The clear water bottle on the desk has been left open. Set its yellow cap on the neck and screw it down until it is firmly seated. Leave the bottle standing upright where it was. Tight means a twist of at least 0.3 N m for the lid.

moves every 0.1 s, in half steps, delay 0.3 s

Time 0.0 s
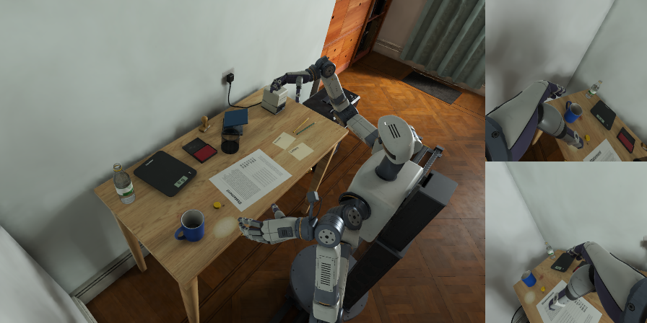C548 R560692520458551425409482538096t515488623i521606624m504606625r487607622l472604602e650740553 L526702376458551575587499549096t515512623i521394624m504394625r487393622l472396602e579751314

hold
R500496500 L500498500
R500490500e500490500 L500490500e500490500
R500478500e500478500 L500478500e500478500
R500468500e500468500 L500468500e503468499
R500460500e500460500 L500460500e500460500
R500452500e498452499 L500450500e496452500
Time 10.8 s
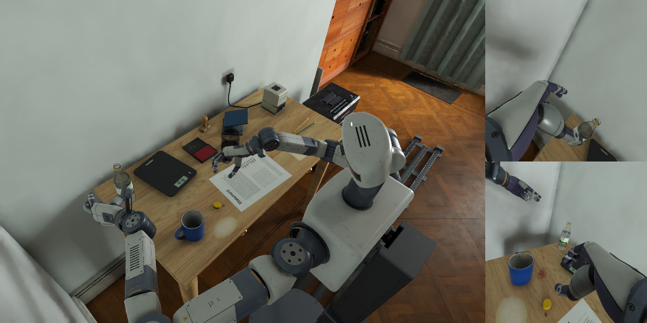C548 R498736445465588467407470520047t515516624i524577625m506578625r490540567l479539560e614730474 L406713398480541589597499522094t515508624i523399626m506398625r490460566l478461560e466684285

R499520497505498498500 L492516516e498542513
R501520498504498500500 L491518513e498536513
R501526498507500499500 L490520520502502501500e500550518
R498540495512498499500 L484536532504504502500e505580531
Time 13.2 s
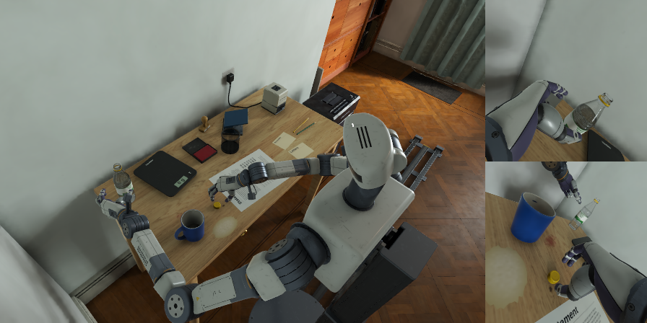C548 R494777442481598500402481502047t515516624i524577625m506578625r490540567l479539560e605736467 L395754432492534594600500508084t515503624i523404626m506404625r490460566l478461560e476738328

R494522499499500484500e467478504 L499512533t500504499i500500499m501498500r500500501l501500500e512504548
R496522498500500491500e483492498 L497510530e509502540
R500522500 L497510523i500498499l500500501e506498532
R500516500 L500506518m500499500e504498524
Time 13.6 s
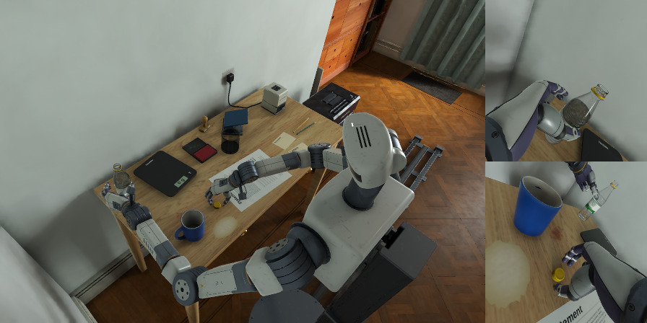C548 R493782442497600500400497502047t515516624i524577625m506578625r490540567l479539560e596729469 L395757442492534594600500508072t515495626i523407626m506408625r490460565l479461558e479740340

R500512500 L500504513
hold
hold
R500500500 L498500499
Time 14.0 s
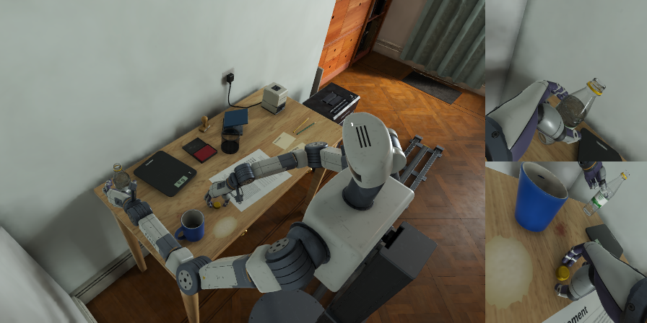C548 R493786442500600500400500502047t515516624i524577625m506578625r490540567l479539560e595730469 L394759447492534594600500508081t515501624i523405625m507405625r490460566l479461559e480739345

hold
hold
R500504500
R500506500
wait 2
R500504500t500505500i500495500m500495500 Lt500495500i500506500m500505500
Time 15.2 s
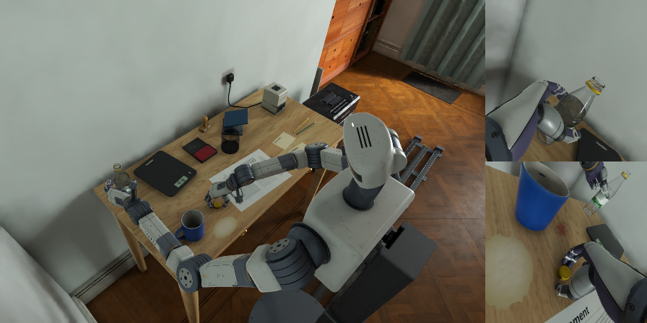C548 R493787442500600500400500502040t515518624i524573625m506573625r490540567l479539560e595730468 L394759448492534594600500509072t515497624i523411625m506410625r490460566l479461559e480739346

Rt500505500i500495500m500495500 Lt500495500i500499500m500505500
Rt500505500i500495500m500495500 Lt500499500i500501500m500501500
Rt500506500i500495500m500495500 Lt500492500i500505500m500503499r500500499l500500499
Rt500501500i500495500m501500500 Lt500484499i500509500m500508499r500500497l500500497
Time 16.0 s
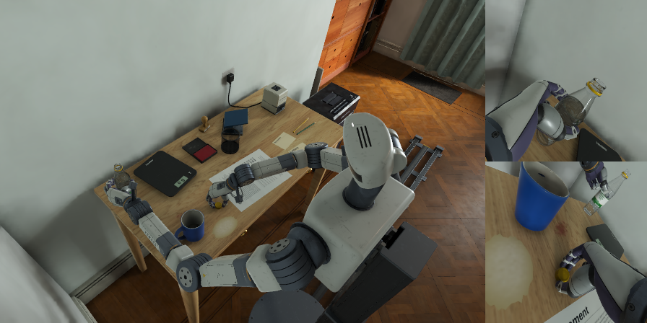C548 R493786442500600500400500502028t515521625i524563626m506565626r490540566l479539560e595730469 L394759448492534594600500508059t515490624i524417625m507416625r490460564l479461558e480739346

R500502500t501514497i499494498m500494498r500500497l501501497 Lt501479497r500500497l500500498
Rr500500497 Lr500500497l500500498
R500500500r500500497l500500498 L500496500
R500486500r500500497l500500498 L504476500r500499497l500499498
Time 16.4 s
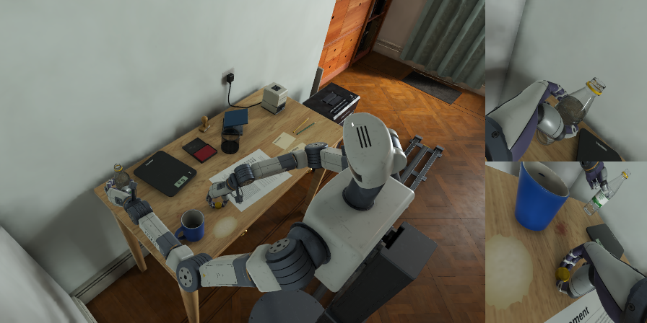C548 R493787442500600500400500502026t515524624i524564625m506565625r490540563l479539557e595730468 L394759448492534594600500508055t515488624i523419625m506418625r490460561l479460555e480739346

R500470500500498500500 L514454498500502500500
R500450500500496500500m499493498r500501497l500501498 L541446493502506501500
R504440497500492500500 L570460485502508501500t503479497r499499499l500499499
R504434497500492500500 L584476483500510500500
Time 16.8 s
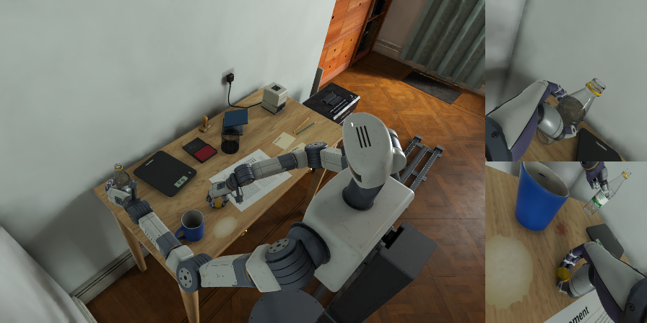C548 R493785442500600500400500502026t515524624i524564625m506565625r490540560l479540554e595729469 L395756448492535593600500508055t514488624i523419625m506418625r490459558l479460553e480740344

R504434497500492500500r500501499l500501499 L588486485500512500500
R504434497500490500500 L587494487500512500500t504479497r500498499
R504434497500490500500 L587498487502512501500
R505434498500492500500r500501499 L588496485502512501500
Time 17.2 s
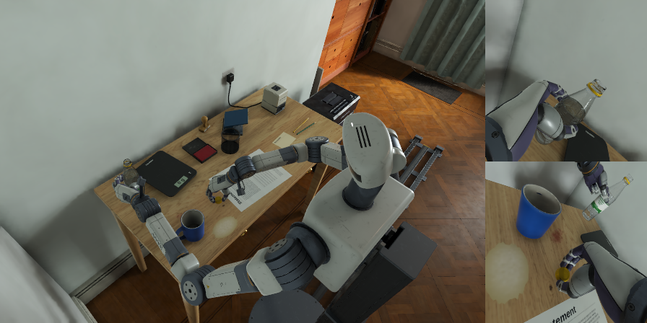C548 R493772442500600500400500497026t515524624i524564625m506564626r490541557l478541552e594722474 L410749445498535594600500502055t514488624i523419625m506418625r490459557l478459551e486747334

R506434496498492499500e497474512 L588496485500512500500
R507434495498492499500 L588498485500512500500
R508434493500490500500 L589500486500512500500
R509434495500490500500 L588498485500512500500e551526474
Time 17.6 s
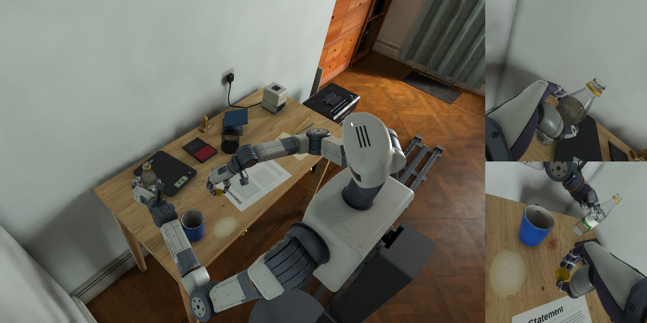C548 R494758441500600501400500490025t515524624i524564625m506564625r490542556l478542551e594715477 L428749442505535594600500494055t515488624i523419625m506418625r490457556l478458551e493752325

R510434494500492500500 L588498485500512500500e554526477
R510436494500492500500 L588500485502512501500e557524479
R512436493500490500500 L587498487502512501500e558522482
R513436491500490500500 L588498485501512498500e565522485
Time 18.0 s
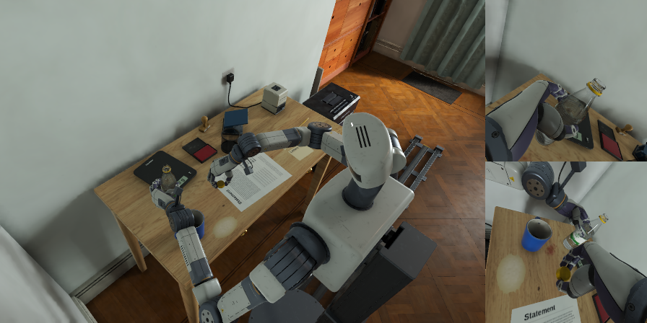C548 R496744440500600500401500483025t515524624i524564625m505564625r490542556l478542551e593709479 L448749438513535593599500486055t515488624i523419625m506418625r490457556l478458551e504758319

R513436491501492498500 L588500485501512498500e565518485
R516436490501492498500 L588500485500512500500e569516487
R518436486500492500500 L588500485500512500500e569512487
R522440486498492499500 L588500485500512500500e559506480
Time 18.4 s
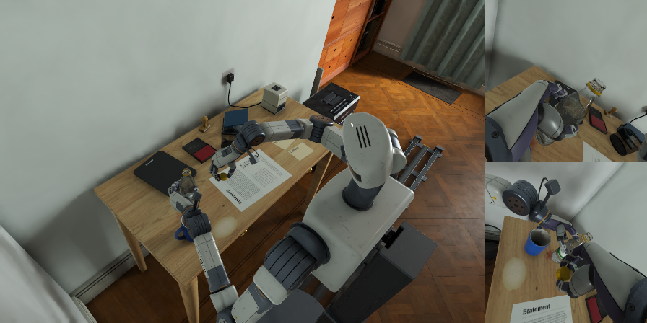C548 R498730438499600500403500477025t515524624i524564625m505564625r490542556l478542551e592702481 L467749435521534592597500478055t515488624i523419625m506418625r490457556l478458551e518762315

R526444484498490499500 L587500487500512500500
R533454478500490500500 L585502486500512500500
R537468474500492500500 L588506485500512500500
R534500476500492500500 L580510486500510500500
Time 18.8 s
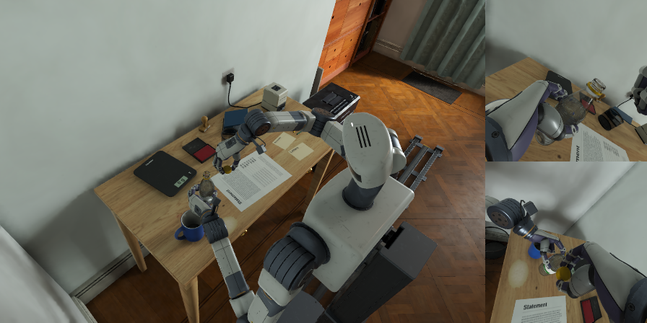C548 R502716435500600500404500471025t515524624i524564625m505564625r490542556l478542551e592695483 L486749432528535589595500470055t515488624i523419625m506418625r490457556l478458551e531764311

R526528484500492500500 L571518488500510500500e553494475
R516542490498494499500 L553530492e542494478
R507540495498496499500 L531536495501504498500e521494479
R501532498501496498500 L513534497
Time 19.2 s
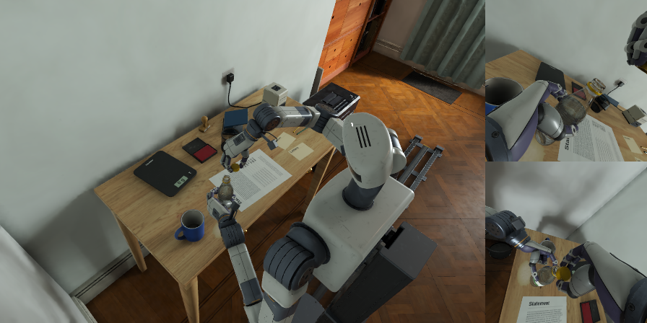C548 R510713430500600500407500464025t515524624i524564625m505564625r490542556l478542551e595695484 L504751429535535587593500462055t515488624i523419625m506418625r490457556l478458551e542763305

R498524499500496500500 L501526498
R501514498 L500514500
hold
R502500501 L502502501
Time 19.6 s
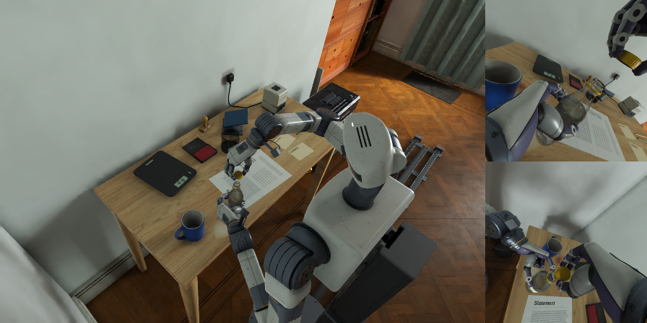C548 R511720430500600500408500461025t515524624i524564625m505564625r490542556l478542551e597699484 L510758428538534586592500460055t515488624i523419625m506418625r490457556l478458551e545762302

L500502500
hold
Lt500478497
R500504500
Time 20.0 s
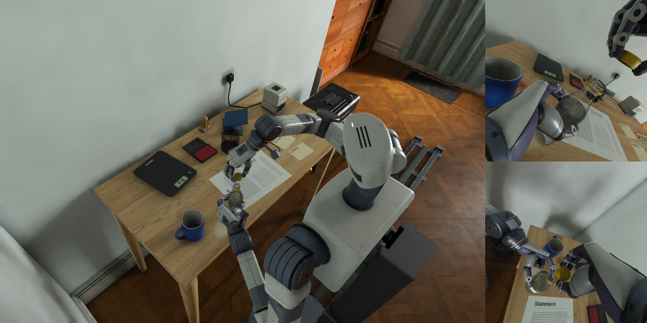C548 R511722430500600500408500461025t515524624i524564625m505564625r490542556l478542551e598700484 L510759428538534586592500460055t516488624i523419625m506418625r490457556l478458551e544762302

R501520503498500508500
R502536505494500517500
R504538506489500523500
R506530505489500526500
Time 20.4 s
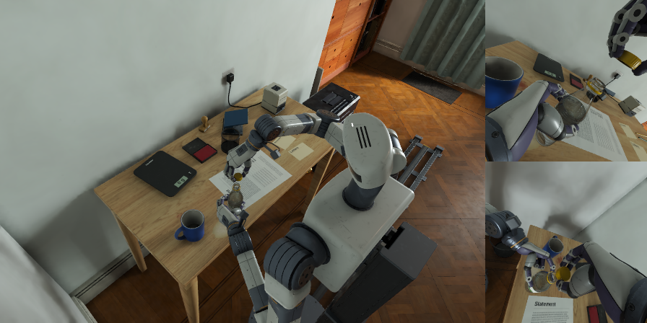C548 R511722429499600500408499461025t515524624i524564625m505564625r490542556l478542551e599701484 L510759428538534586592500460055t516488624i523419625m506418625r490457556l478458551e544762302

R507522504490500524500
R505518503491500522500
R502514501494500513500
R500512500
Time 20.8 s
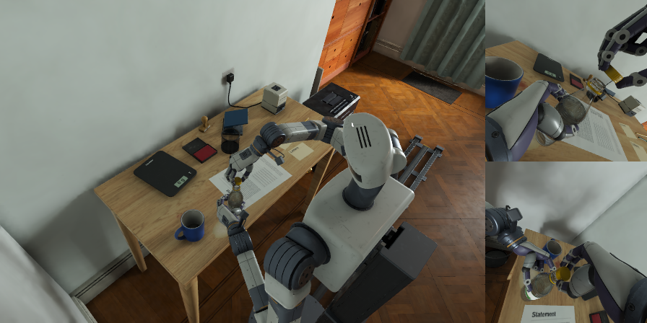C548 R511730430482598493410481461025t515524624i524564625m505564625r490542556l478542551e611711483 L510759428538534586592500460055t516488624i523419625m506418625r490457556l478458551e544762302

R496508500
R494504499500500500500
R493502496
R493502496501500498500
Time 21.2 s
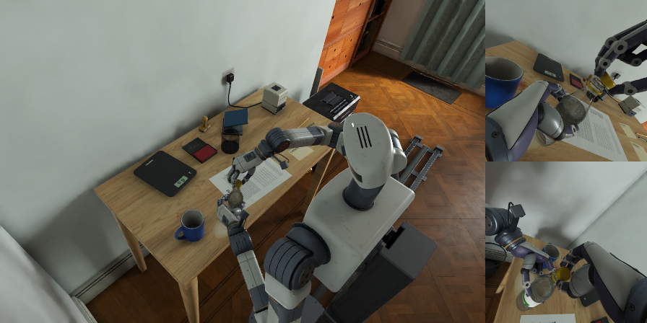C548 R512732430475596489412472462025t515524624i524564625m505564625r490542556l478542551e615714482 L510759428538534586592500460055t516488624i523419625m506418625r490457556l478458551e544762302

R494502499504500491500 Lt499478497m501509499
R494502499508500484500
R492502498509500478500
R494502499511500474500
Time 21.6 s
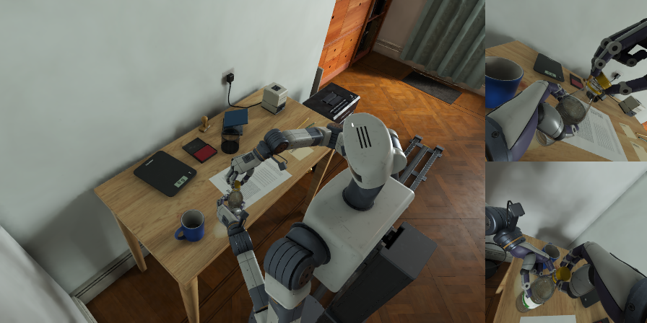C548 R510733430476597490411474462025t515524624i524564625m505564625r490542556l478542551e612714482 L510759428538534586592500460054t516488624i523419625m506418625r490457556l478458551e544762302

R496504498512500475500t500512497i499493498m501494497r499501499l500500499
R498506499510500480500
R500506500504500487500
R502506501
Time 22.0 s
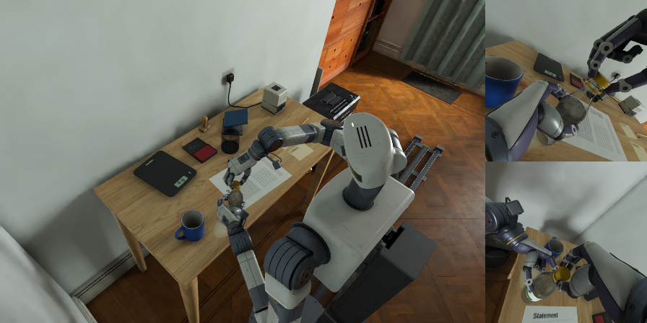C548 R510733430492600497408492461025t515524624i524564625m505564625r490542556l478542551e602708483 L510759428538534586592499460054t516488624i524419625m507418625r490457556l478458551e544762302

R501504503500500500500
hold
hold
hold
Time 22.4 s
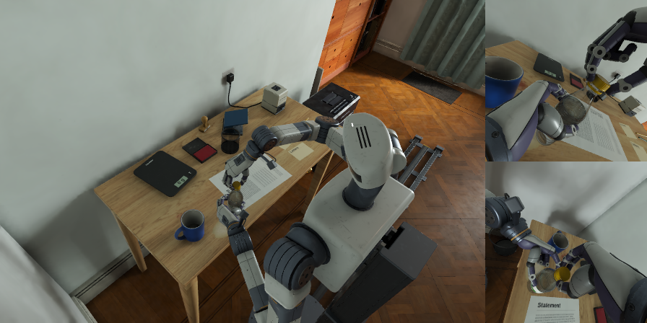C548 R510734429500600500408500461025t515523624i524564625m507563625r490543555l478542551e600707482 L510759428538534586592499460054t515488624i524419625m507418625r490457556l478458551e544762302

R499504502500532500500
R499504502500566500500
R502504501500588500500
R501504503500600500500
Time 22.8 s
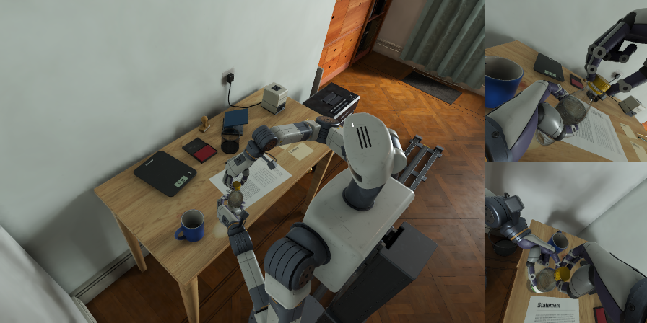C548 R510734430500600500407500463025t515523624i524563625m507563624r490543555l478542551e600707482 L510759428538534586592499460054t515488624i524419625m507418625r490457556l478458551e544762302

R501504503500608500500
R500504500500610500500e413474468
R500504500501610498500t502514498i499494499m499495499e408432475
R502504501501610498500e405412467
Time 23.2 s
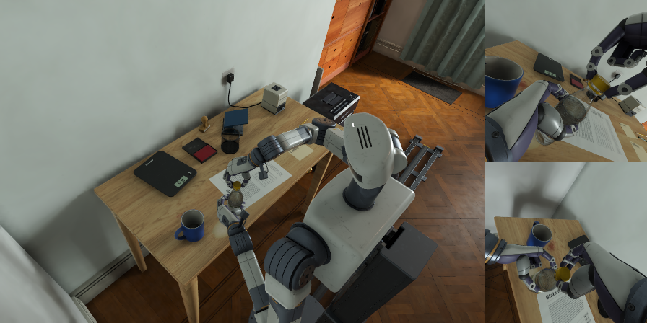C548 R511735430500600500404500528025t514523624i524563625m507563624r489543555l478542551e591708479 L510759428538534586592499460054t515488624i524419625m507418625r490457556l478458551e544762302

R504504502501610498500e414406462
R504504502501610498500e420386454
R504504502501610498500e430388448 Le500502500
R504504502501610498500e444416446 Lt501479497m499510498
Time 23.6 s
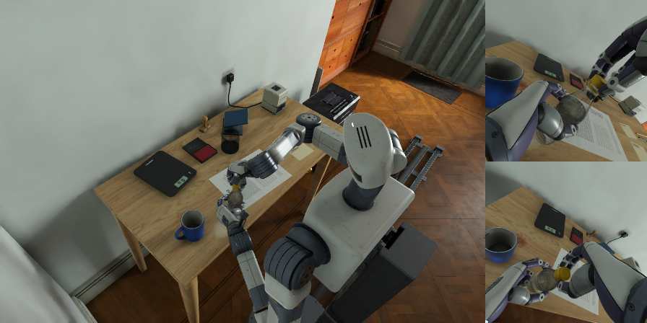C548 R511735430500600499454501589025t515524625i524564625m506564625r489543555l478542551e572691472 L510759428538534586592499460054t515488624i524419625m507418625r490457556l478458551e544762302

R503504499501610498500e456442449
R503504499500610500500e467466459
R501504498500610500500e477488471
R501504498498606499500e487504485
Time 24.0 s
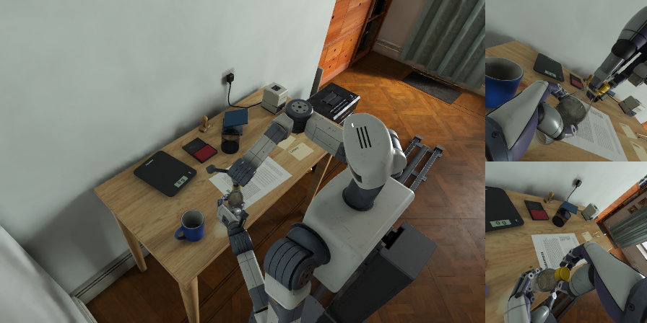C548 R512735430500600500532500595025t515524625i524564625m506563625r489543555l478542551e560673461 L510759428538534586592500460054t515488624i524419625m507418625r490457556l478458551e544762302

R501504498498590499500
R501504498498568499500
R501504498500538500500
hold
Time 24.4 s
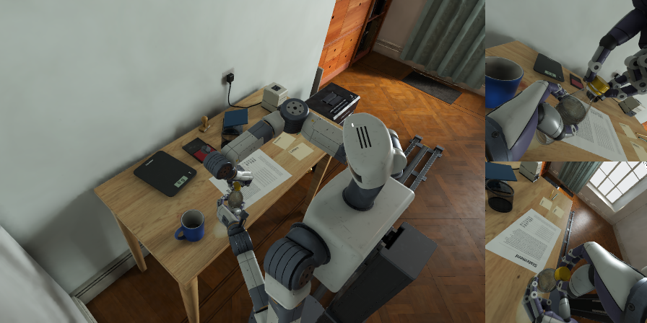C548 R512735430500600501589500545025t515524625i524564626m506563625r489543555l478542551e556672457 L510759428538534586592500460054t515488624i524419625m507418625r490457556l478458551e544762302

hold
R500504500498496499500t501510498i499495499m500496499 Lt502479497
R502504501498494499500t500503500i500498500m500499500
R502504501500494500500t500499500i500501500m500501500
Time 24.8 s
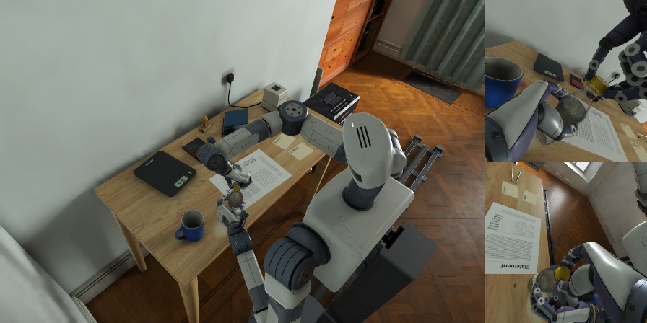C548 R512735429500600501597500523025t515524625i524564626m506563625r489543555l478542551e556673458 L510759428538534586592500460054t515488624i524419625m507418625r490457556l478458551e544762302

R500504500499488502500t500497500i500503500m500503500
R500504500499466502500t500496500i500505500m500506500
R500502500500442500500t499495499i499509499m500509500r500498504l501499504
R498500499500422500500t499498499i499507499m500506500r500499503l500499503
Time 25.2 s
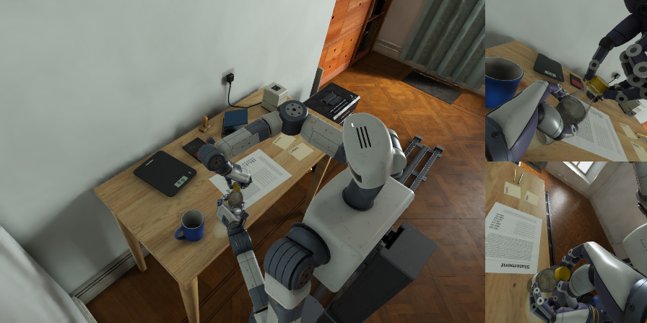C548 R512735429500600501596500527028t516522625i524565626m506564625r489543555l478542551e556673458 L510759428538534586592500460054t515488624i524419625m507418625r490457556l478458551e544762302

R498498499500410500500t500502500i500504500r500498507l501498506e506484505
R500498500500404500500t500503500r500499504l500499503e514492516
R500498500500404500500i500499500
R500498500500404500500m501500500r500500502l501500502e525430508
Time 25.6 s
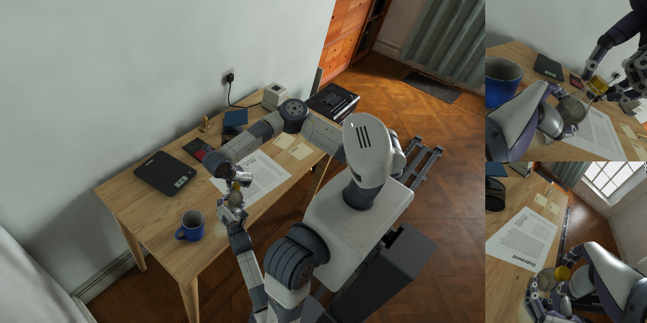C548 R512735429500600500574500567040t515518624i524573625m506572625r490542559l478540553e557670458 L510759428538534586592500460054t515488624i524419625m507418625r490457556l478458551e544762302

R500498500500404500500l501500502e534410508
R500498500501404498500r500500502e543450526
R500498500500404500500r500500502l500500502
R500498504500404500500
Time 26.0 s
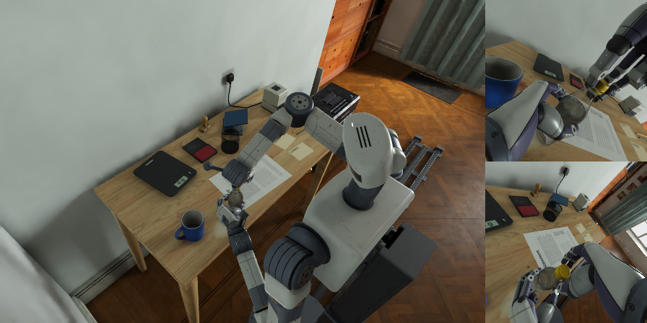C548 R511735429499600500511500599037t515520624i524573625m506572625r490541563l478539557e563658461 L510759428538534586592500460054t516488624i524419625m507418625r490457556l478458551e544762302

R500498504500406500500r500500502
R500500500500422500500
R500498500500442500500l501500500
R498498499500468500500
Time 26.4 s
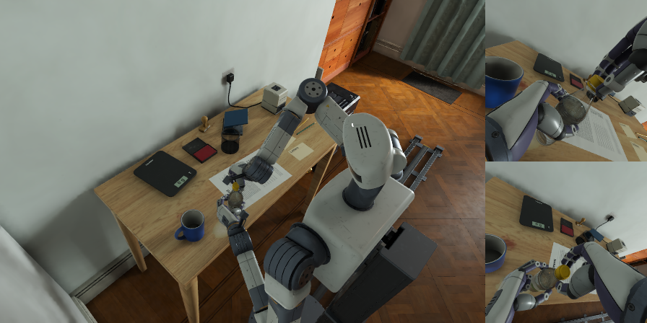C548 R511734429500600500442500582037t515520624i524572625m507572625r490541565l478539559e576655471 L510759428538534586592500460054t516488624i524419625m507418625r490457556l478458551e544762302

hold
hold
R500502500
hold
